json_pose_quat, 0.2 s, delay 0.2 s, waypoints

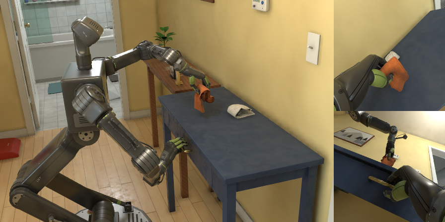R 428 -7 49, 82 56 -11, 9 5 99, 16, tips 15 30 125, 21 60 126, 4 63 125, -13 61 122, -28 65 109. L 540 85 279, 13 -1 -99, -99 7 -14, 12, tips 19 -47 120, 20 -75 125, 4 -72 125, -12 -68 122, -27 -70 110. Base. Camera 216 -1624 896, 9 92 -38, 99 -11 -5
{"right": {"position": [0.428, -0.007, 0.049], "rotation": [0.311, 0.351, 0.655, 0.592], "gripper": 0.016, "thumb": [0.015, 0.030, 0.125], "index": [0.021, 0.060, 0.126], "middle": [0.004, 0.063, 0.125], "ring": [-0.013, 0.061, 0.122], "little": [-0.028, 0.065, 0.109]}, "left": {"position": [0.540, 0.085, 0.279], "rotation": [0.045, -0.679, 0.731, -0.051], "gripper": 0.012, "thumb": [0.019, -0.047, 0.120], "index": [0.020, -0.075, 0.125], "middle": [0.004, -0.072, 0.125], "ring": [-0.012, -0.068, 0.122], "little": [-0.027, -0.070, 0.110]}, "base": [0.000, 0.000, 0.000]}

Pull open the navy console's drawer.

{"right": {"position": [0.430, -0.006, 0.049], "gripper": 0.007, "thumb": [0.015, 0.035, 0.125], "index": [0.021, 0.053, 0.126], "middle": [0.004, 0.058, 0.125], "ring": [-0.013, 0.055, 0.122], "little": [-0.028, 0.060, 0.109]}, "left": {"rotation": [0.044, -0.680, 0.730, -0.050], "gripper": 0.000, "thumb": [0.020, -0.074, 0.103], "index": [0.020, -0.051, 0.118], "middle": [0.005, -0.061, 0.121], "ring": [-0.012, -0.065, 0.121], "little": [-0.027, -0.070, 0.109]}}
